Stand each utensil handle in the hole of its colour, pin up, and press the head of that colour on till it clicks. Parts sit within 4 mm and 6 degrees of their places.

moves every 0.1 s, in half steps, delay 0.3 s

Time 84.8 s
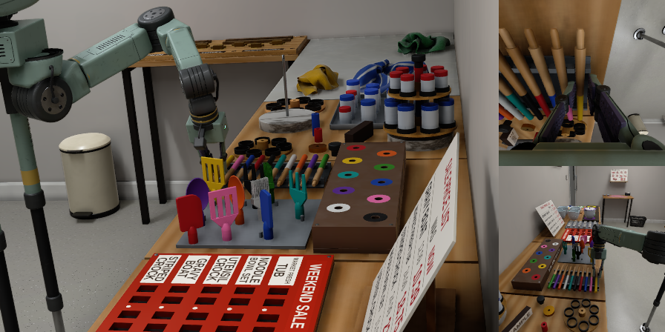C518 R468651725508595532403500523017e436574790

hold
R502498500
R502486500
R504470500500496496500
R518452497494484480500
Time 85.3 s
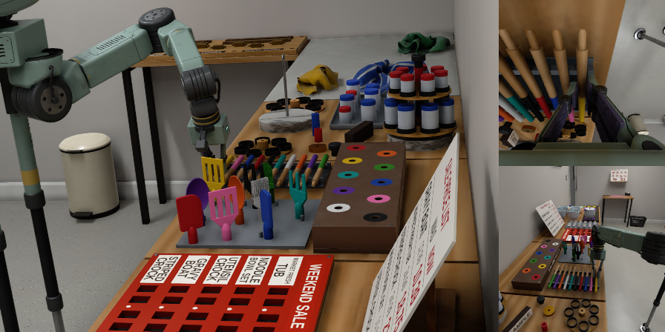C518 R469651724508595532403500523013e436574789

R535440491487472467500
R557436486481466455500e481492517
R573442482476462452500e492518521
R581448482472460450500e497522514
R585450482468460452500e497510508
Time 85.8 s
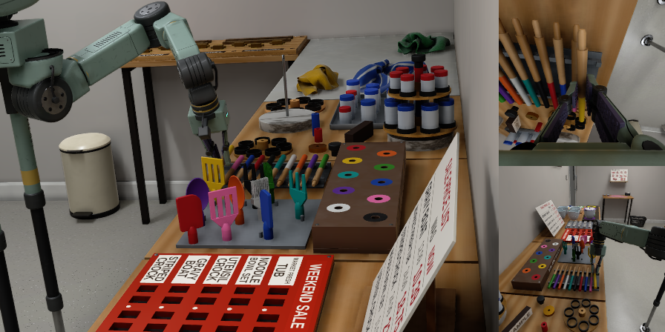C518 R474640723518594527402517509013e433569791

R587452479464462453500
R589454479460462453500
R589458479456464455500
R589458479455466457500
R589460479453470459500
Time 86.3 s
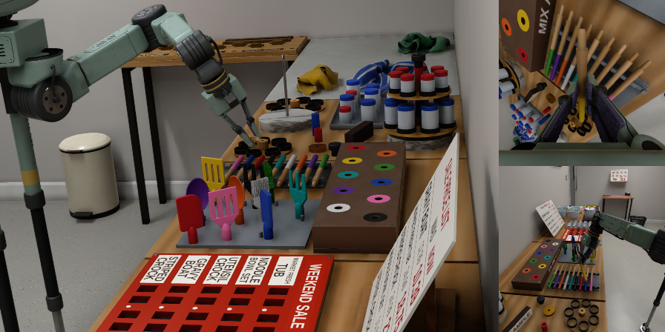C518 R495627718549586514420551467013e432573794

R589462477449472462500e508538505
R589462477447476462500e510546503
R589464477445478464500e512558503
R589466479443480466500
R589468479441482468500
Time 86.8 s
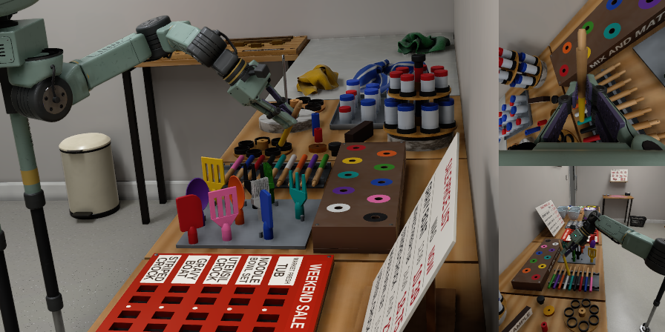C518 R518616712574567498454548425013e435582795

R585476478444488470500
R577488480448490474500
R549508488463494483500
R526518494477498490500
R508516497490500495500
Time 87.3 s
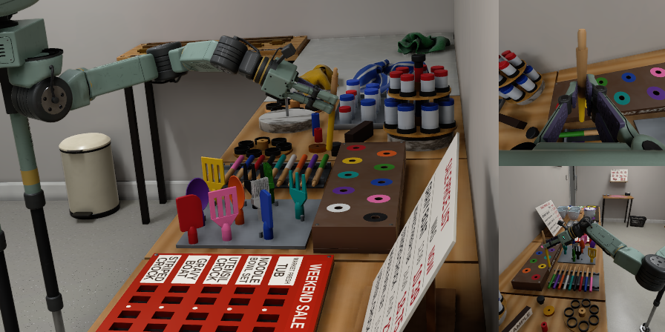C518 R540608706590541484476514404013e439602792

hold
hold
hold
R498506500
R496512500
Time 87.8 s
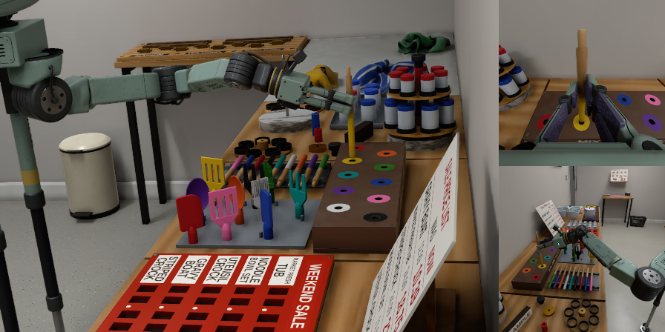C518 R545611705592533480479500402013e439610791

R496516500
R498520500
R500528500e496512502
R500538500500500500500e496518500
R500540500e496520500
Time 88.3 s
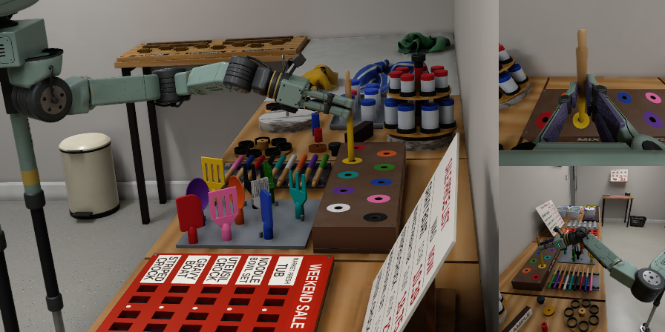C518 R544614705592532480479500402013e439612791

R500538500
R500532500
R500522500
R500510500
hold
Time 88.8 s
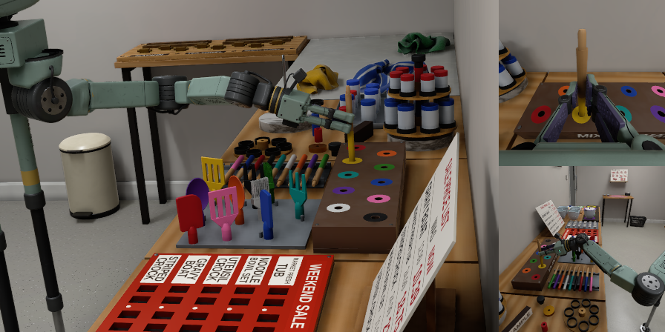C518 R544623705592532480479500402013e438617791

hold
R500500500500500500510
R500500500500500500507
hold
hold
R492500501
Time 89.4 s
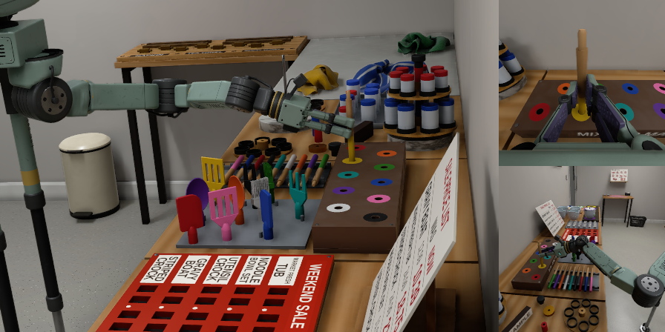C518 R544624705592532480479500402014e437618791

R478496504502500500500
R460494507512502505500
R445496512531504514500
R433500515548508520500e496400522
R429506515558512528500
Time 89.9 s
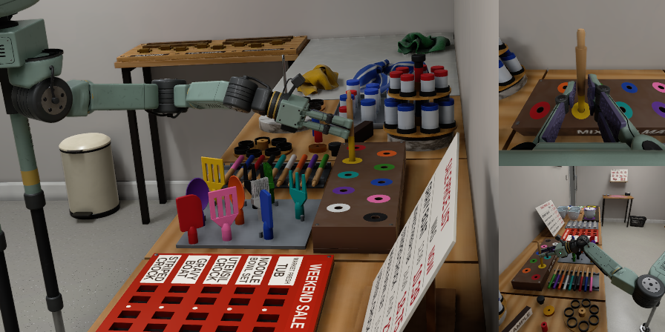C518 R541624705592533480479501402020e436617793

R427510518561514531500
R427516518559518534500
R425518520559522534500
R427518518555524536500
R427520518553526538500
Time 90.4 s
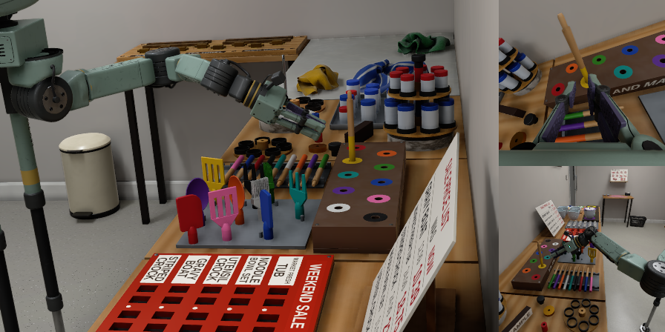C518 R524625710582556492466538414020e435592796

R427522518551530540500
R427522518547532543500
R427522518544534545500
R427522518542536547500
R429524517538536547500
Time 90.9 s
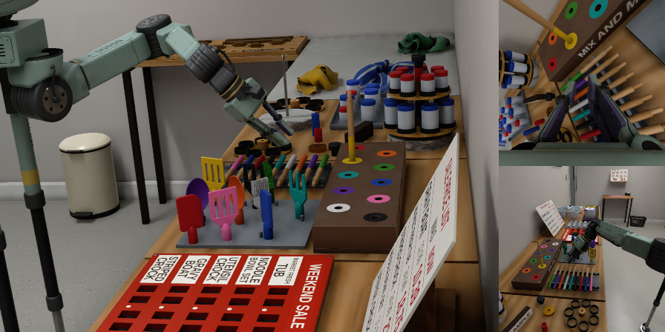C518 R505630715562578508434556450020e433575793

R429526515534538548500
R429528515530540550500
R433530515526540550500
R439530515522538548500
R453530512515530539500
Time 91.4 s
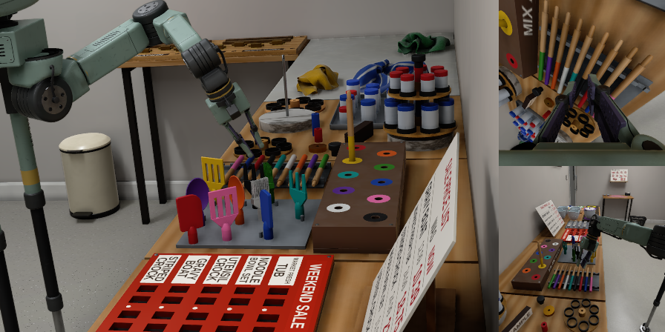C518 R487636720533592522407535493020e434569789

R470526506510520527500
R486520503505510516500
R496508500503504508500
R498502500
hold
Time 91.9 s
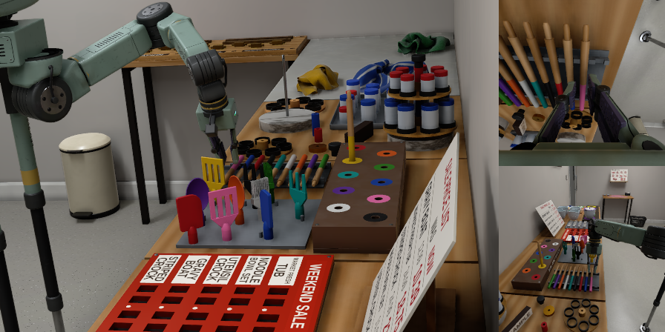C518 R475643723509595531402502522020e437571787

hold
R500506500
R500512500
R500524498
R500530498e508522501
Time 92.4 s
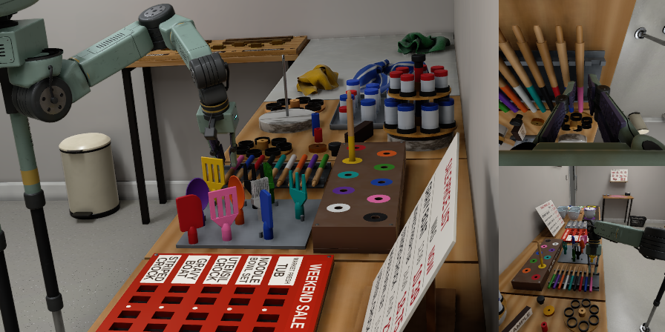C518 R475644723507595532403500523020e437572787

R500528500
R500518502500500500480
R504508500
R506502498
hold
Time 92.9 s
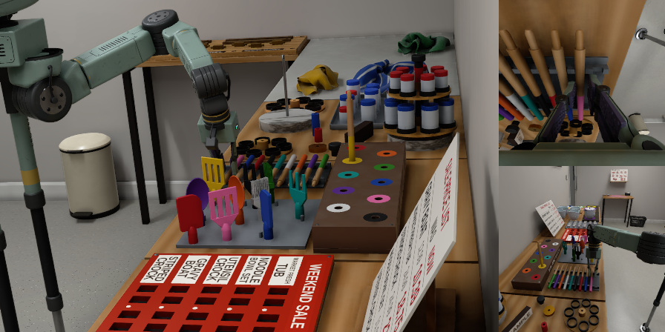C518 R475650723507595532403500523018e439575787

hold
hold
R502486500500498498500
R506470496498496494500
R518446477493486481500
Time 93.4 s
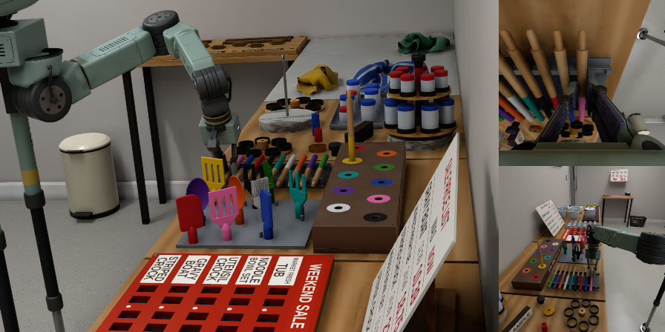C518 R475651723507595532403500523013e439576786

R537432455487474467500
R557428431483464455500
R570436416478460452500e521482456
R575442406472460450500e535514453
R575448404468460452500e537524453
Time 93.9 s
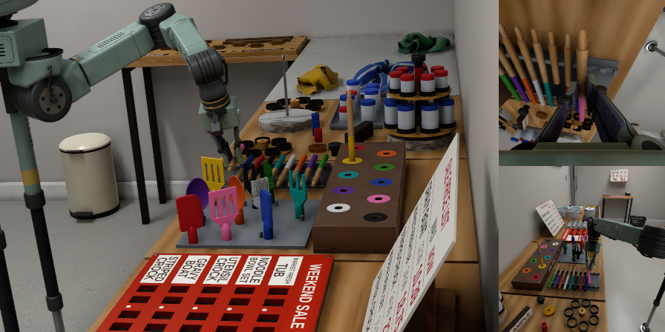C518 R482637714522594526402521506013e439569783

R577450404464462453500
R579452404460464453500
R579454402456466453500
R581456402454468455500
R581458404453470459500
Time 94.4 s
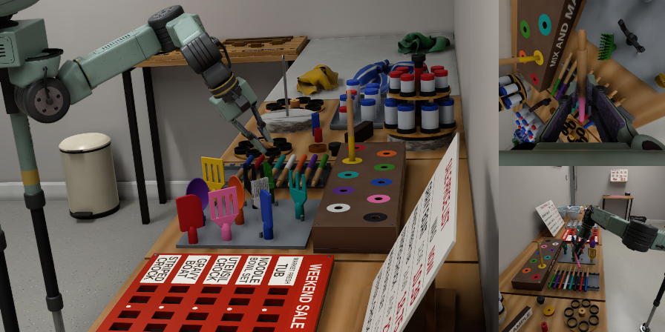C518 R501624690552585513424552462013e447571769

R583458401447472460500
R585462403445474462500
R587466405443476462500
R589472409441480464500e520538442
R593476411439484467500e518546442
